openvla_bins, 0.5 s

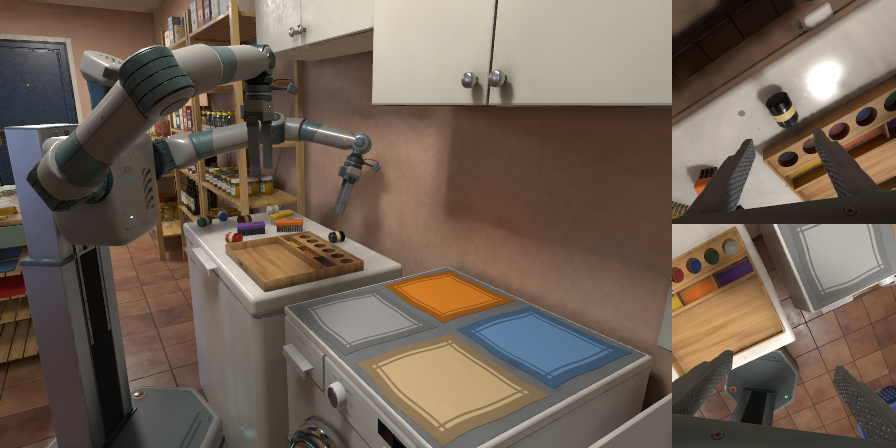R -190 -145 1111, 0 96 27, -6 27 -96, 128. L 10 -52 1613, -32 94 10, 14 15 -98, 75. Base. Camera 505, 0 -96 -27

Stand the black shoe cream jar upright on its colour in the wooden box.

128 128 128 128 128 128 255 136 144 127 143 78 128 143 128 128 128
